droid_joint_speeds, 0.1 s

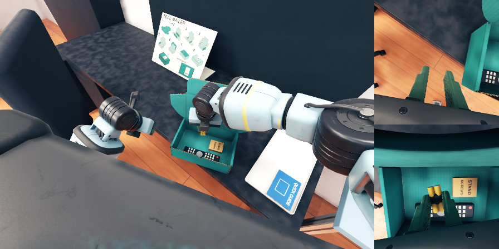R joints 102 -9 -112 63 85 -63 62, 513 99 853, 17 4 -98, 24 -97 1, 20. L joints 20 25 -5 128 21 -100 21, 422 299 873, 43 0 -91, 3 -100 1, 26. Torso joints 473. Base. Head 21 53. Camera 138 26 1384, 56 22 -80, 36 -93 0

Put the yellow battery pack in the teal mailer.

[-0.17, -0.02, -0.05, -0.14, -0.09, 0.09, -0.05, 0.88, 0.00, 0.00, 0.00, 0.00, 0.00, 0.00, 0.00, 0.76, 0.000, 0.000, 0.000, 0.00, 0.00, 0.00]
